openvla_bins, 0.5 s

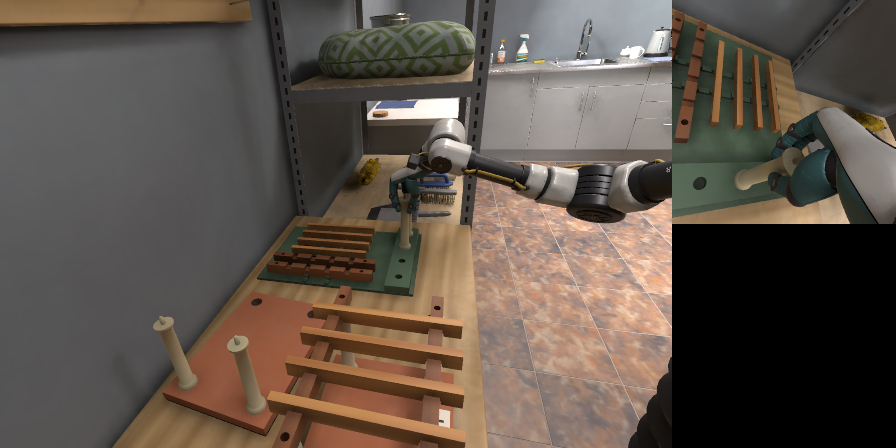R 182 -44 958, 9 87 48, -70 -29 66, 14, tips 15 31 124, 24 59 125, 6 61 125, -9 41 57, -22 41 52. Base. Camera 583, -9 -88 -47

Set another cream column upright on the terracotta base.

124 114 118 128 128 128 1 128 130 127 128 128 128 128 128 128 127 130 127 128 128 128 128 128 128
